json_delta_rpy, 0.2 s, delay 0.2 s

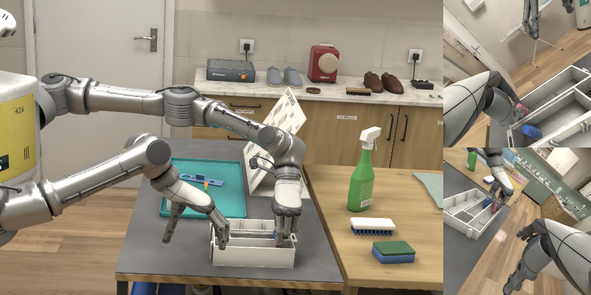R 712 -63 133, 1 1 -100, 93 37 2, 104, tips 9 -10 133, 25 112 135, 7 113 135, -11 113 131. L 845 147 68, 2 -6 -100, -44 90 -6, 0, tips 17 -39 133, 18 -62 135, 7 -49 68, -11 -47 60. Base. Camera 1211 -1119 760, -37 87 -33, 91 41 6

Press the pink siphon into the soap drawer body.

{"left": {"position": {"x": -0.5, "y": 0.2, "z": -0.2}}}
